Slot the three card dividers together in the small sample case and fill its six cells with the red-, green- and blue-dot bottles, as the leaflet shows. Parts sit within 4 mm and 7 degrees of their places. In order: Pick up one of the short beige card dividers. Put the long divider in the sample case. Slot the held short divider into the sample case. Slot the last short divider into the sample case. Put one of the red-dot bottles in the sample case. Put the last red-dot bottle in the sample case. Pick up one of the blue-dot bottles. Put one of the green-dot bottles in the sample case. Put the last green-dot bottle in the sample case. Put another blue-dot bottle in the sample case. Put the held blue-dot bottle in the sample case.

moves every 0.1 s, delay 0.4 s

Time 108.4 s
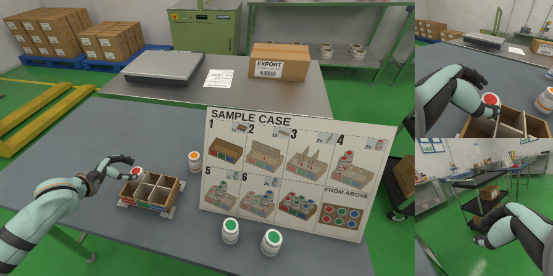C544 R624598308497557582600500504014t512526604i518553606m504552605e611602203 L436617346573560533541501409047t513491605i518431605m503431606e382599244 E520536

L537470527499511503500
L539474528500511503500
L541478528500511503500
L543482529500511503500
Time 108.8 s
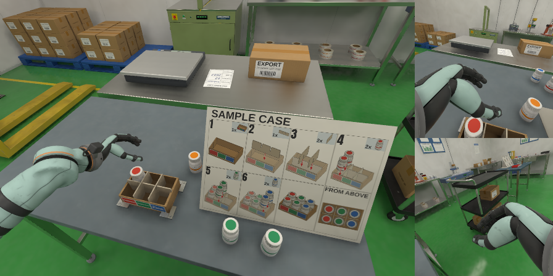C544 R624598308497557582600500504014t512526604i518553606m504552605e611602203 L446602353574564522528501404055t513494605i518427605m503426606e376589259 E520536

L544486530500510502500
L545491530500510502500
L546496529500511503500e545506542
L547501528500511503500
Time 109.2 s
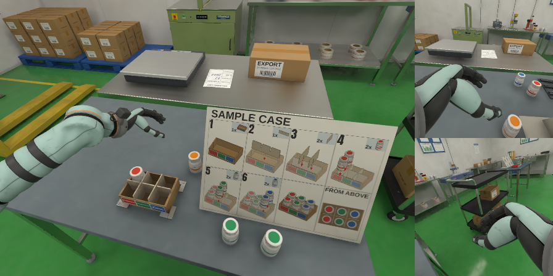C544 R624598308497558582600500504014t512526604i518553606m504552605e611602202 L461593364574567510514500401055t513494605i518427605m503426606e381580283 E520536

L547505527501510503500
L547509526501510503500
L547515524501511503500
L546521521501511503500
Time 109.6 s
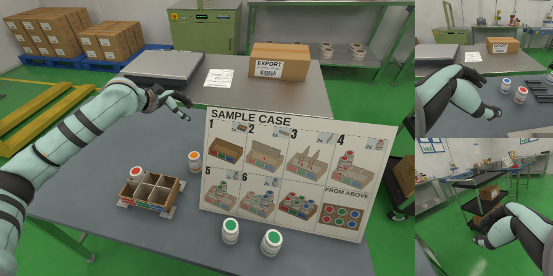C544 R624598307497558582600500504014t512526604i518553606m504552605e611602202 L483590378571570496495499400055t513494605i518427605m503426606e397579303 E520536

L544526517502510503500
L540530511502509503500
L534531506502508502500
L524527500501507502500
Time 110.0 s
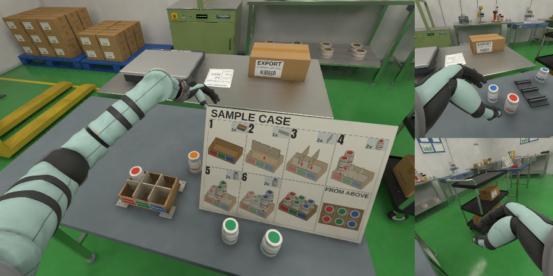C544 R624598307497558582600500504014t512526604i518553606m504552605e610602202 L502595389566573485479499402055t513494605i518427605m503426606e419580316 E520536

L515520497501505502500
L507511497
hold
hold
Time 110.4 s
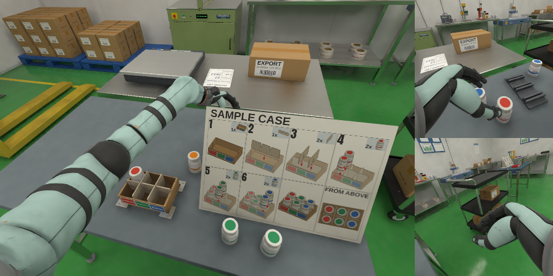C544 R624598307497558582600500504014t512526604i518553606m504552605e610602202 L517607394561576478466499406055t513494605i518427605m503426606e441580320 E520536

hold
hold
hold
hold
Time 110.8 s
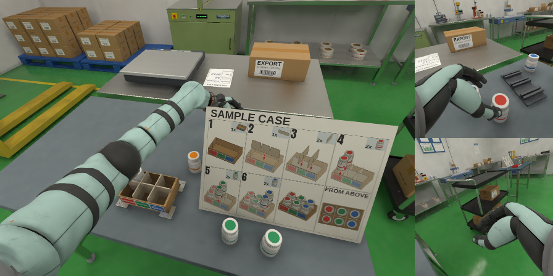C544 R624598307497557582600500504014t512526604i518553606m504552605e610602202 L521613393559577475462500407055t513494605i518427605m503426606e447580320 E520536

hold
L504506496
L509513494500500499500
L510515494
L509514495t500497500i500503500m500503500
L508512495t500495500i500505500m500505500
L506510496m500505500
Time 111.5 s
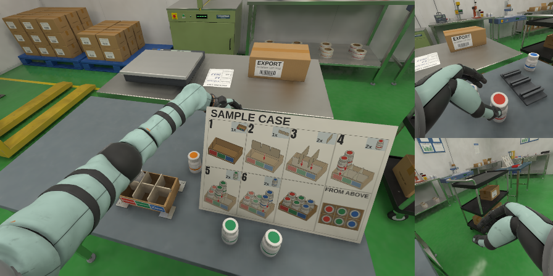C544 R624598307497557582600500504014t512526604i518553606m504552605e610602202 L522615393559577475462500407055t513494605i518427605m503426606e448581320 E520536

L503505497t500495500i500505500m500505500
L500500498t500496500i500505500m500506500
Lt500496500i500505500m500506500
Lt500496500i500505500m500506500
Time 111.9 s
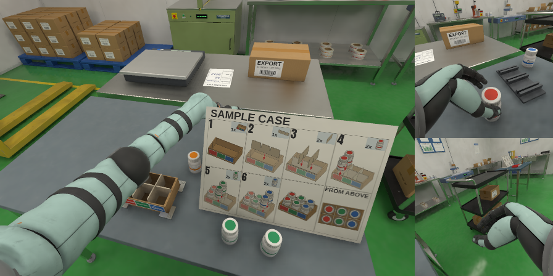C544 R624598307497557582600500504014t512526604i518553606m504552605e610602202 L526622391560576475462500407049t513491605i518430605m503429606e452583318 E520536

Lt500496500i500505500m500506500
Lt500499500i500505500m500501500
Lt500497499i500502499m500502499
Lt500488498i499506499m501504498
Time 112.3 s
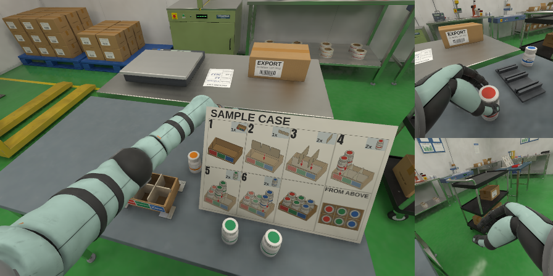C544 R624598307497557582600500504014t512526604i518553606m504552605e610602202 L527623391560576475462500407038t513487605i518436605m503436606e453583318 E520536

Lt501479495i499511497m501507497
Lt501477495i499513497m500508498
Li500514497m500509498
hold
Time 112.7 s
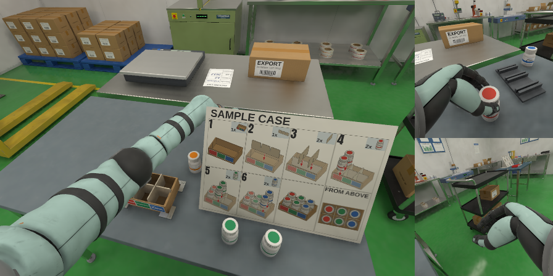C544 R624598307497557582600500504014t512526604i518553606m504552605e610602202 L527623391560576475462500407036t513487605i518439605m503438606e453583318 E520536

L499496498
L498488498500501500500
L496477498500503500500
L489466496500505500500
L480459494500507500500
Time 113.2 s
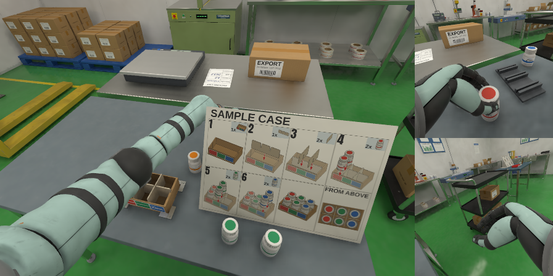C544 R624598307497557582600500504014t512526604i518553606m504552605e610602202 L527623391560576475462500407032t513485604i518440605m503439605e453583318 E520536

L473455493500508499500
L468454492500506499500t503478494
L466456490500504500500
L464457488
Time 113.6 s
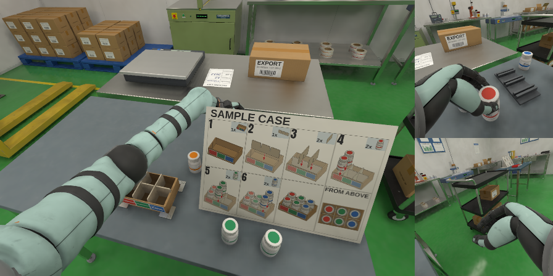C544 R624598307497557582600500504014t512526604i518553606m504552605e610602202 L525614390558577473458500409032t513485604i518440605m503439605e449581319 E520536

L462460486499500499500
L460463484499498499500
L458469480499496500500
L456476476499494500500
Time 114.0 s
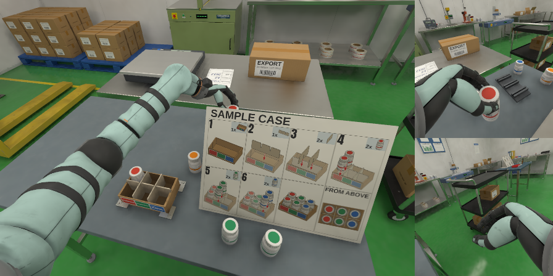C544 R624598307497557582600500504014t512526604i518553606m504552605e610602202 L512596387556577469451501413032t513484604i518440605m503439605e435577321 E520536

L455487471499493499500
L455497468499491499500
L457506466499489500500
L459512464499488500500
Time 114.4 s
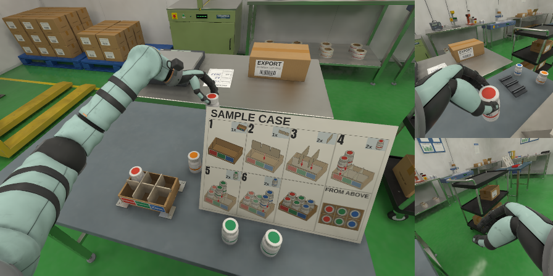C544 R624598307497557582600500504014t512526604i518553606m504552605e610602202 L496580380557577471454500411032t514484604i518440605m503439605e417573318 E520536

L460514464499488500500
L460515465499487500500
L460516465500485500500e467496448
L460516465500484500500e474506445
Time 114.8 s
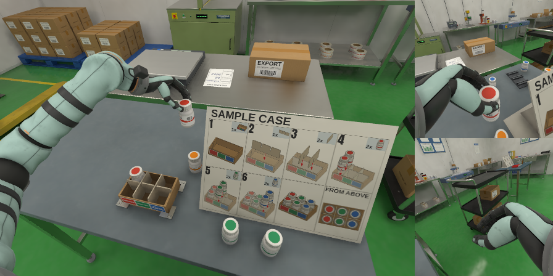C544 R624598307497557582600500504014t512526604i518553606m504552605e611602202 L477579368561577480468501405032t514484604i518440605m503439605e394572304 E520536

L460517465499484500500e480512443
L459518467499483500500e487517442
L459520469499482500500e494522441
L461522471499481500500
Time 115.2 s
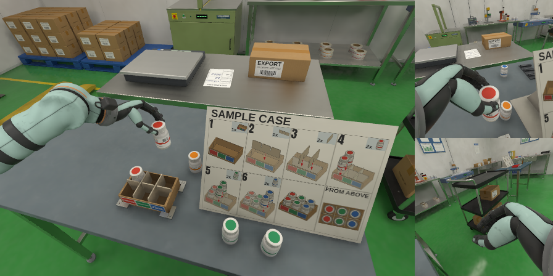C544 R624598307497557582600500504014t512526604i518553606m504552605e611602202 L459586353564576494489501401032t514484604i518440605m503439605e376570282 E520536

L467526476500482501500
L475528482500484501500
L486525489499488500500
L494519494499491500500t500478495i499514496
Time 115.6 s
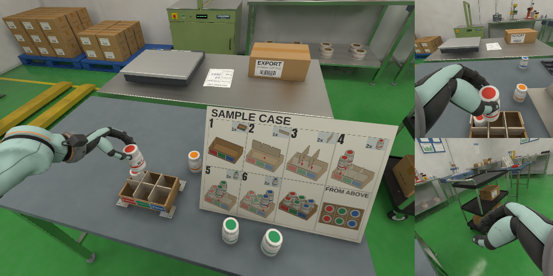C544 R624598307497557582600500504014t512526604i518553606m504552605e611602202 L441594340564576510515500401032t514484604i518440606m503439605e370577256 E520536

L497510498
L499502499
hold
hold
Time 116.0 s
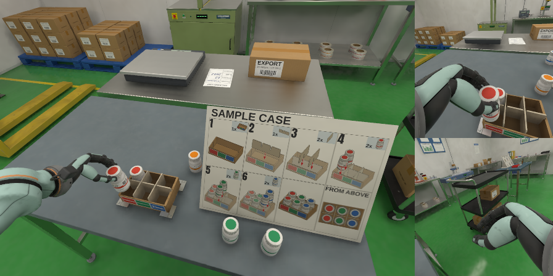C544 R624598308497557582600500504014t512526604i518553606m504552605e611602203 L430606333560576524537500407032t514484604i518440606m503439605e375588238 E520536

L505499501500499501500
L511499504499499503500
L511500505t503478494
L508501504
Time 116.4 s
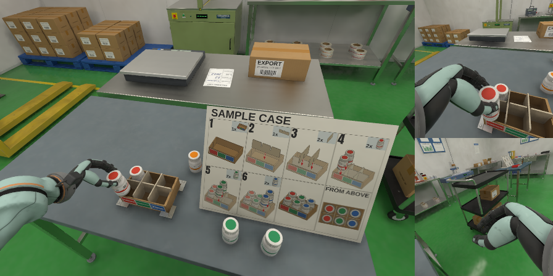C544 R624598308497557582600500504014t512526604i518553606m504552605e611602203 L430609332559576526541500409032t512485605i518440605m503439605e376590236 E520536

L505501502
L503503500
L501506499
L500509499
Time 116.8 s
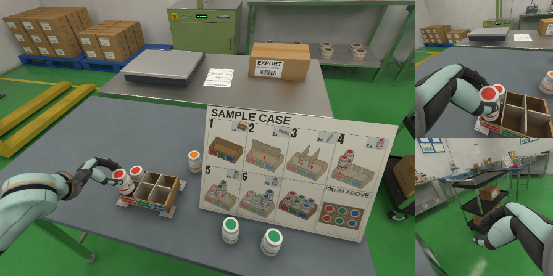C544 R624598308497558582600500504014t512526604i518553606m504552605e611602203 L433609334557578526542500409032t512485605i518440605m503439605e377592241 E520536

L499513499
L499515498
L499515498
L499513499
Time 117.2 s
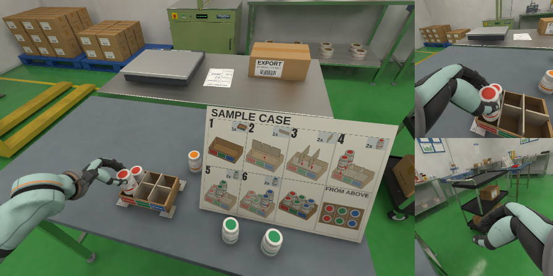C544 R624598308497557582600500504014t512526604i518553606m504552605e611602203 L435611335557578526542500409032t513485604i518440605m503439605e378594242 E520536

L499509499
L499505499
hold
hold
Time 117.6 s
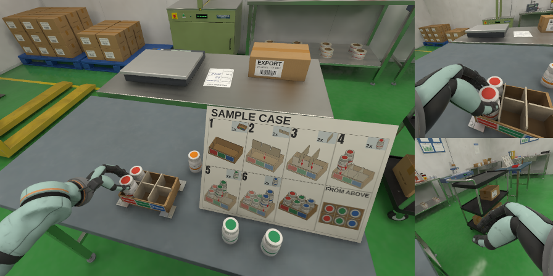C544 R624598308497557582600500504014t512526604i518553606m504552605e611602203 L434618335557578526542500409032t513485604i518440605m503439605e381597239 E520536

hold
L500499499t501489498i499507498m500504499
L500499499499500501500t500501500i500501500m500501500
Li500499500m500499500
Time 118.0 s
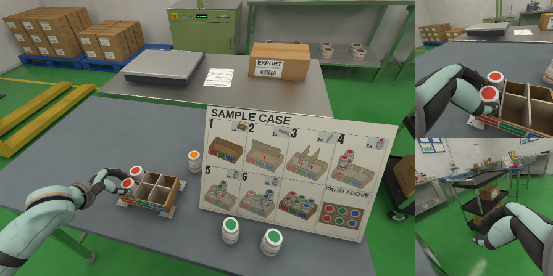C544 R624598308497557582600500504014t512526604i518553606m504552605e611602203 L434621335557578526542500409032t513485604i518440605m503439605e382598238 E520536

L500499499500500500500t500501500i500498500m500498500
Lt500501500i500498500m500497500
Lt500502500i500497500m500497500
Lt500505500i500494500m500495500
L499497499t499503500i500495500
L498490498t499501500
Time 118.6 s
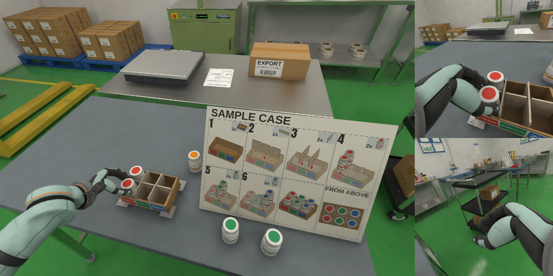C544 R624598308497557582600500504014t512526604i518553606m504552605e611602203 L434622335556579526542500409037t514487604i518438605m503437606e382598239 E520536

L497481498t499500500i500498500m500498500
L500475503501501499500t500504500i500494500m500494500
L507472511501503497500
L518474523501503496500t500504500
L528477532502504496500
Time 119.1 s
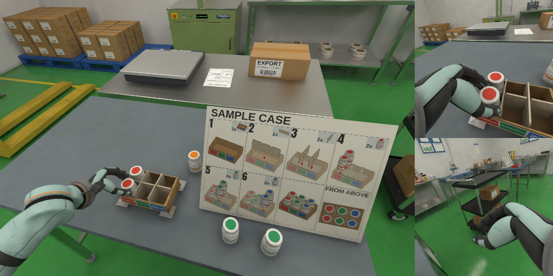C544 R624598308497557582600500504014t512526604i518553606m504552605e611602203 L434620334556579526542500409046t513491604i518432605m503432606e381597239 E520536

L534481536502504496500
L536484537502504496500
L536487537502504496500
L537488537502504496500
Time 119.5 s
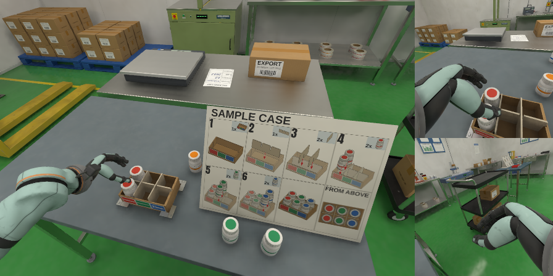C544 R624598308497557582600500504014t512526604i518553606m504552605e611602203 L438609340560576525539499408054t513494604i518427605m503427606e378594249 E520536

L538490537502504496500
L538492538502504496500
L539494538502503496500
L539495537502503495500
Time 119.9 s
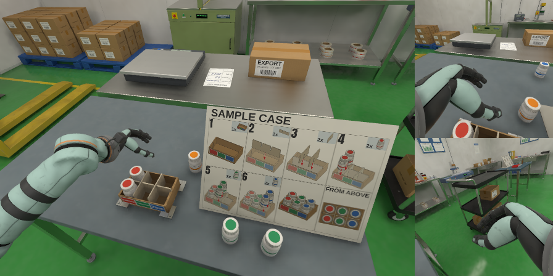C544 R624598307497558582600500504014t512526604i518553606m504552605e611602202 L453603356565572522533499406056t513495604i518427605m503426606e384595272 E520536

L539497536502504495500
L539499536502504496500
L540501536502504496500
L541504535502503496500
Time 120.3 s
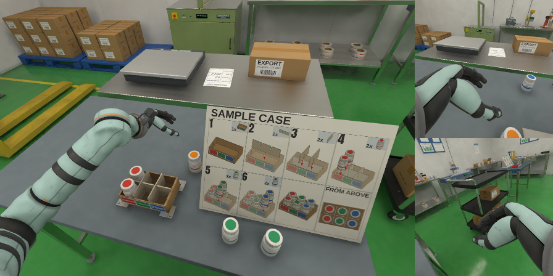C544 R624598307497558582600500504014t512526604i518553606m504552605e611602202 L470600373571568520528499404056t513495604i518427605m503426606e398597291 E520536

L542508533501503496500
L541513531501503496500
L538519526502503496500
L533522519502503496500
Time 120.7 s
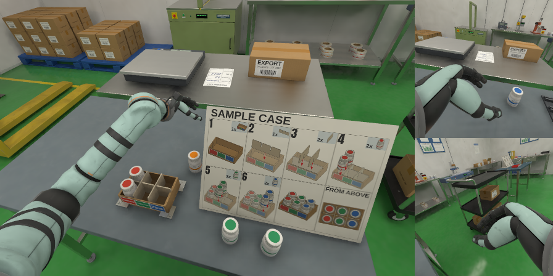C544 R624598307497558582600500504014t512526604i518553606m504552605e611602202 L488599389576563516521499402056t513495604i518427605m503426606e415596304 E520536

L524521511501502497500
L515517505501501498500
L507510501
L501503499
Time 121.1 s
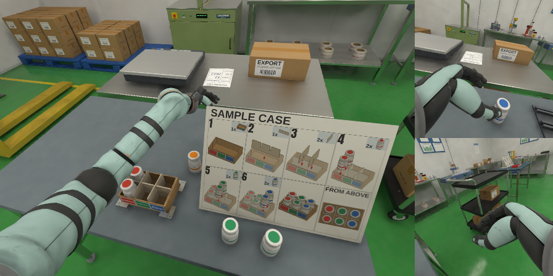C544 R624598307497558582600500504014t512526604i518553606m504552605e610602202 L505605403581558512516499401056t513495604i518427605m503426606e434592313 E520536

hold
hold
L505506499
L510513500
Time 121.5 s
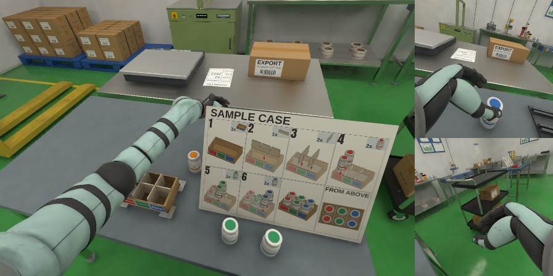C544 R624598307497557582600500504014t512526604i518553606m504552605e610602202 L513612407583555511513500401056t513495604i518427605m503426606e442590314 E520536

L510515500
L509513500t500497500i500503500m500503500
L508512500t500495500i500505500m500505500
L506510500t500495500i500505500
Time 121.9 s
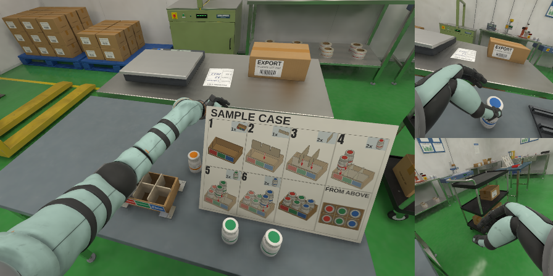C544 R624598307497557582600500504014t512526604i518553606m504552605e610602202 L514614407583555511513500401056t513495604i518427605m503426606e444590314 E520536

L503505499t500495500i500505500m500505500
Lt500496500i500505500m500506500
Lt500496500i500505500m500506500
Lt500496500i500505500m500506500
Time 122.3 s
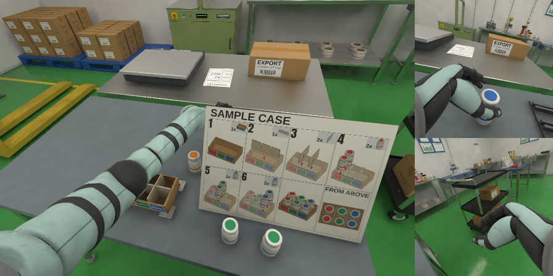C544 R624598307497557582600500504014t512526604i518553606m504552605e610602202 L518620407583555511513500401053t513494604i518428605m503428606e450589315 E520536

Lt500496500i500505500m500506500
Lt500501500i500505500m500501499
Li500505500
Lt500494499i500502499m501503499
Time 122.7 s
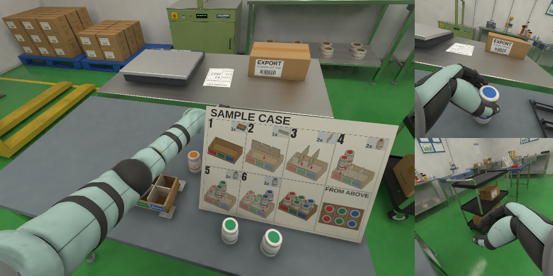C544 R624598307497557582600500504014t512526604i518553606m504552605e610602202 L519623408583555511513500401040t513488605i518435605m503435606e452589315 E520536

Lt501484498i499506499m501506499
L499498498500500499500t502477495i499511497m500508498
Lt502477495i499513497m500508498
Lt501477494i499514496m500510497
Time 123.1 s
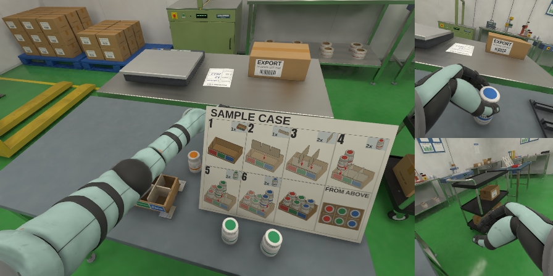C544 R624598307497557582600500504014t512526604i518553606m504552605e610602202 L519623408583555511513500401037t513488605i518440606m503438605e452589315 E520536

hold
hold
hold
L499497497
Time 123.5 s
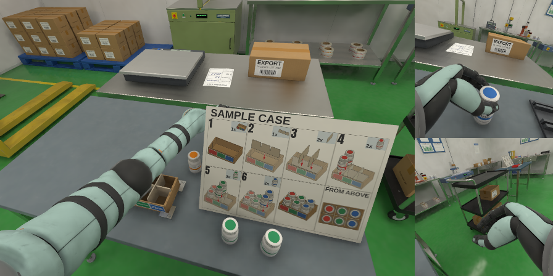C544 R624598307497557582600500504014t512526604i518553606m504552605e610602202 L519623408583555511513500401033t513485604i518440605m503439605e452589315 E520536

hold
hold
hold
R505494490500503500500 L499488498
R511489479500507500500 L499476498
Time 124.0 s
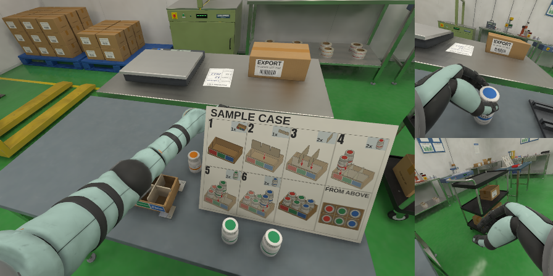C544 R624598307497557582600500504014t512526604i518553606m504552605e610602202 L519623407583555511513500401033t513485604i517440605m503439605e452589315 E520536

R517487469500509500500 L495465497
R522489462500510500500e500494474 L491457497
R523495460500510500500e497494470 L486454502
R521503463500509499500e493498471 L484453508
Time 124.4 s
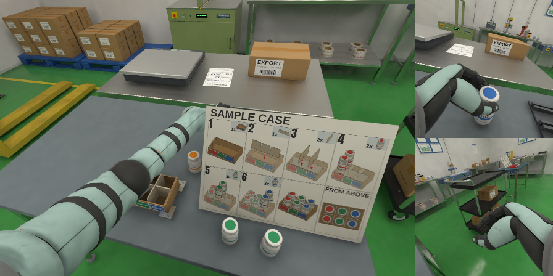C544 R626596304499557582600500501014t512526604i518553606m504552605e610602201 L519620407583555511513500401033t513485604i517440605m503439605e451589314 E520536

R516509473500508499500e492501478 L495452508
R510511483500506500500 L508453504
R505506492 L512455497
L511460490
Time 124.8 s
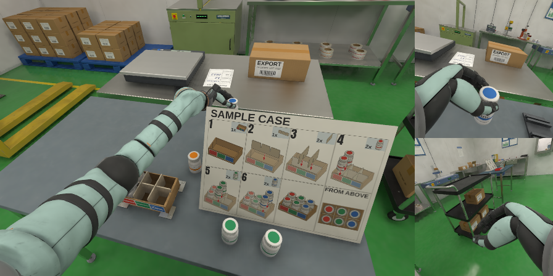C544 R636594289511557581599500487014t512526604i518553606m504552605e609600190 L515602409583555511513500401033t513485604i517440605m503439605e445587317 E520536

L507468490501500500500
R498498499 L503477493
L500487496
hold
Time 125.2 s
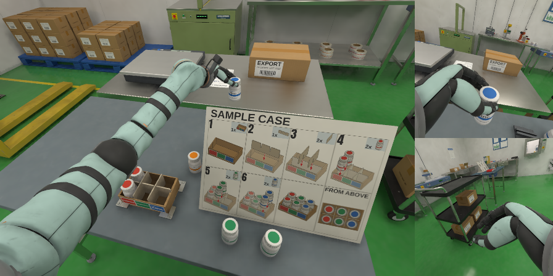C544 R640598282516557580598500480014t512526604i518553606m504552605e606601182 L518583409583555511513499401033t513485604i517440605m503439605e445579321 E520536

hold
hold
hold
hold
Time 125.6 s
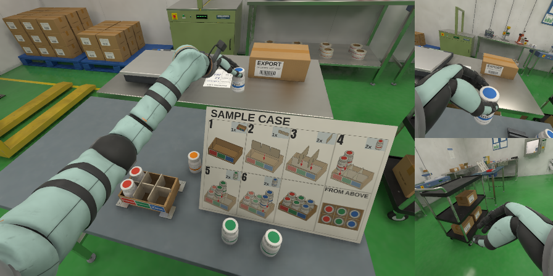C544 R640598282516557580598500480014t512526604i518553606m504552605e606601183 L520575407583555511513500401033t513485604i517440605m503439605e445576322 E520536

R498498499 L498499499
R498498500 L498499500
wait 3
B499502502
B495509506
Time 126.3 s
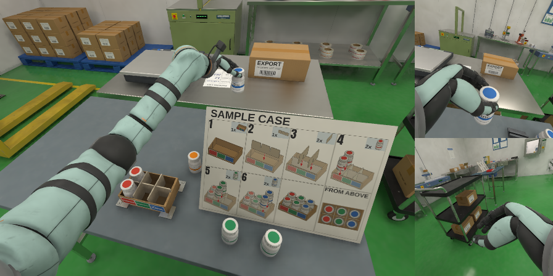C544 R640598283516557580598500480014t512526604i518553606m504552605e606601183 L519575407583555511513500401033t513485604i517440605m503439605e445576322 E520536

B488518512
B482527519
Lt500478495i501514497 B477535525
B472542530
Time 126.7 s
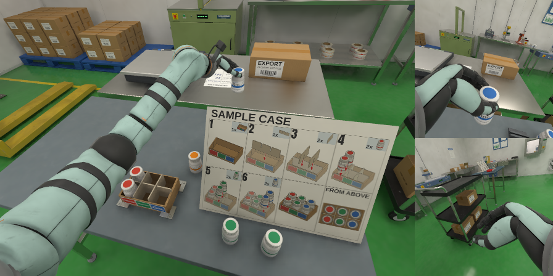C544 R639598283516557580598500480014t512526604i518553606m504552605e606601182 L519575407583555511513500401033t513485604i517440605m503439605e445576322 E520536

B468547534
B466551536
B464554538
Lt503477495i499512497m500510497 B463554539
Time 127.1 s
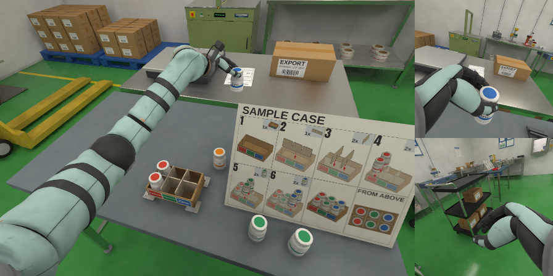C544 R638598282516557580598500480014t512526604i518553606m504552605e605601182 L518575407583555511513500401033t512485604i517440605m503439605e443576321 E520536

B464553538
B466551536
B469547533
B473540529
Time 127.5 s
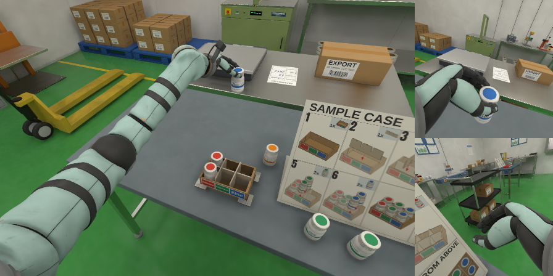C544 R639598282516557580598500480014t512526604i518553606m504552605e609601181 L519576407583555511513500401033t511486604i519441605m503439605e450576323 E520536

B478533524
B484526518
Lt504477494 B490517511
B495507505
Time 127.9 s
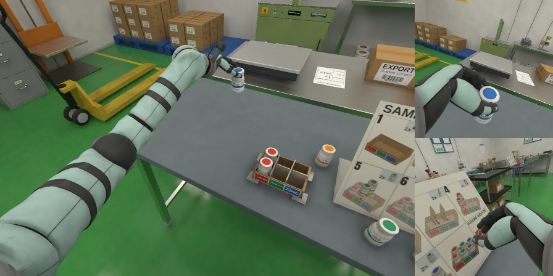C544 R640597283517557580598500480014t512526604i518553606m504552605e607601183 L520575408583554511513500401033t511486605i519441605m503439605e446576322 E520536

hold
hold
hold
hold
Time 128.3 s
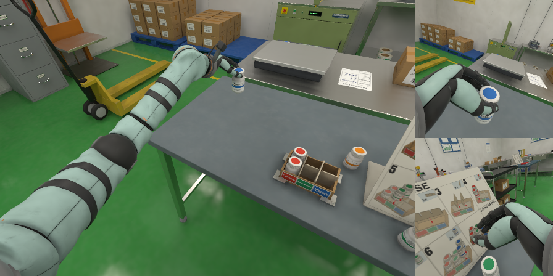C544 R640597283517557580598500480014t512526604i518553606m504552605e608601183 L520575408583554511513500401033t512486605i519441605m503439605e447576322 E520536

hold
hold
hold
Lt501478494i498513496
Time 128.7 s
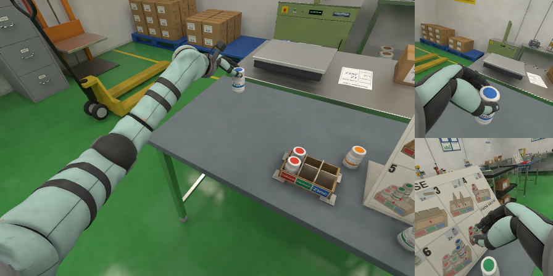C544 R639598283516557580598500480014t512526604i518553606m504552605e606601183 L519576408583555511513500401033t513485605i519440606m503439605e444576322 E520536

hold
E498500
E484500
E455500
